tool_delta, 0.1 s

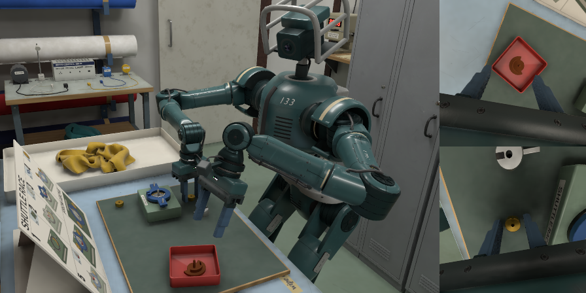R -69 631 1087, 1 100 -1, -79 0 -62, 36. L -9 507 755, -29 93 -21, -59 0 81, 70. Base. Camera 659, 1 39 92, 100 -3 0

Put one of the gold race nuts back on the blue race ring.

R500500500500500500477
